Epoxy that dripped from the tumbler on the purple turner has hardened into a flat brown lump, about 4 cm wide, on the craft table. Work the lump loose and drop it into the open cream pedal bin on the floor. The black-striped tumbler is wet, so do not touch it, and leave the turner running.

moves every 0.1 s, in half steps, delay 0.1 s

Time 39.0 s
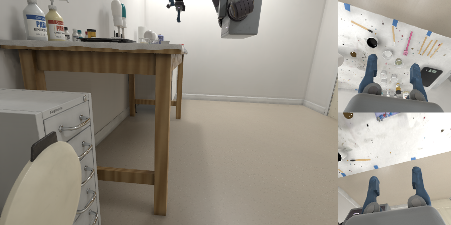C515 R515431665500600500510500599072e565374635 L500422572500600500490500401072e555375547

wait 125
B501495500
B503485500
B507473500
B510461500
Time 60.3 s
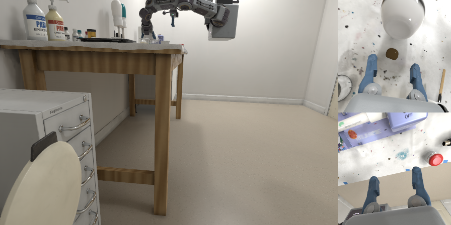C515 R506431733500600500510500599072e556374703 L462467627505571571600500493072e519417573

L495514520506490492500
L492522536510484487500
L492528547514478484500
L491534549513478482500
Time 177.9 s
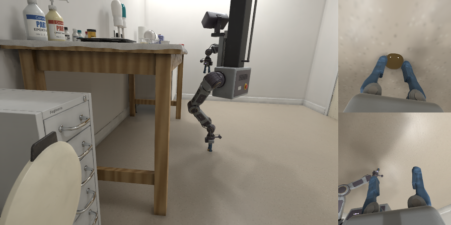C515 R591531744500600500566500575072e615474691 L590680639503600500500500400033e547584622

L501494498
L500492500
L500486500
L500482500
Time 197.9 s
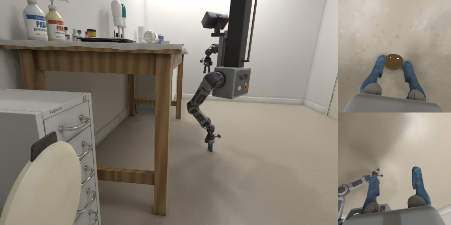C515 R591531744500600500566500575072e615474691 L590680638507600501512500401038e546585620

hold
hold
hold
L501508498500500500494
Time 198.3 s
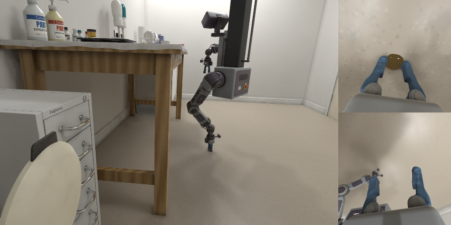C515 R591531744500600500566500575072e615474691 L590680638507600501512500401032e546585620

hold
hold
hold
hold
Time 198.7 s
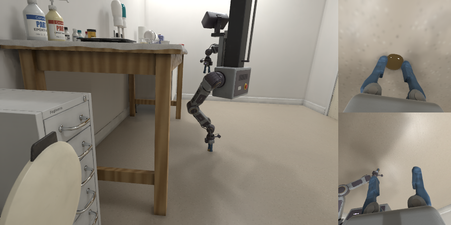C515 R591531744500600500566500575072e615474691 L590680638507600501513500401031e546585620

hold
hold
L502508490
L504508482
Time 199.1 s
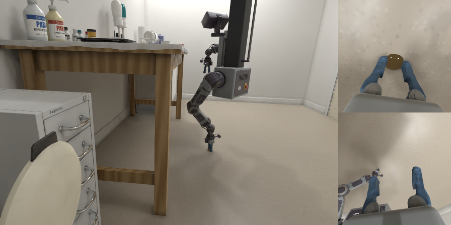C515 R591531744500600500566500575072e615474691 L590680638506600501512500401031e546585620

L506506468
L507504452
L509498438
L511494424
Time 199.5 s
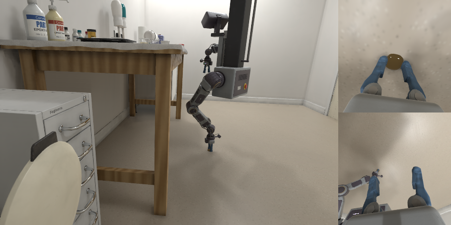C515 R591531746500600500566500575072e615474691 L590680638506600503513502401031e545585618

L511490424
L507490451
L500492485498500499503
L498496504
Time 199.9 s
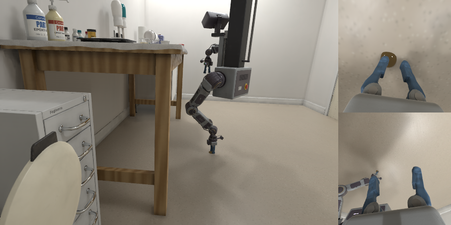C515 R591531744500600500566500575072e615474691 L592678626506600501513500401026e542585614

hold
hold
hold
L500500500
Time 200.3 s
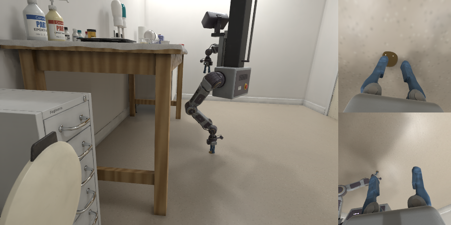C515 R591531744500600500566500575072e615474691 L592678626507600501512500401029e542585614

L500498500
L500488485
L504480467
L504478462
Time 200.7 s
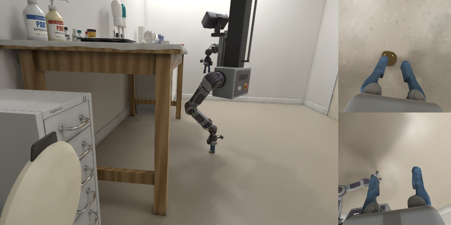C515 R591531745500600500566500575072e615474691 L592677625507600501512500401029e541584614

L504482469
hold
hold
hold
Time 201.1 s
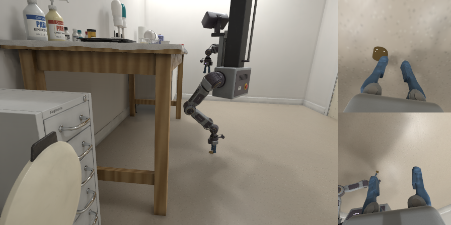C515 R591531744500600500566500575072e615474691 L593674620507600501512500401029e539584611

L500500500
hold
hold
hold
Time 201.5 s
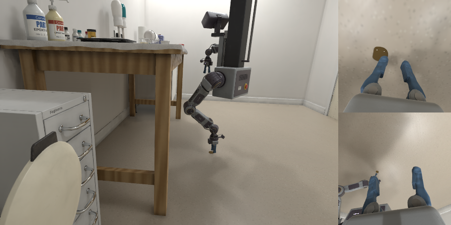C515 R591531744500600500566500575072e615474691 L593674620507600501512500401029e539584611

hold
hold
hold
hold
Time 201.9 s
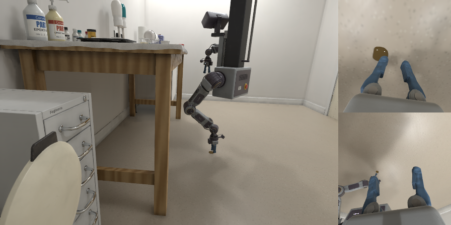C515 R591531744500600500566500575072e615474691 L593674620507600501512500401029e539584611

hold
hold
hold
hold
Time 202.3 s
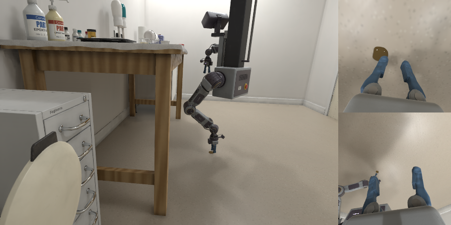C515 R591531744500600500566500575072e615474691 L593674620507600501512500401029e539584611

hold
hold
hold
hold
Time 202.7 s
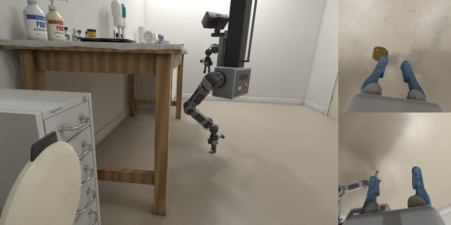C515 R591531744500600500566500575072e615474691 L593674620507600501512500401029e539584611

hold
hold
hold
hold
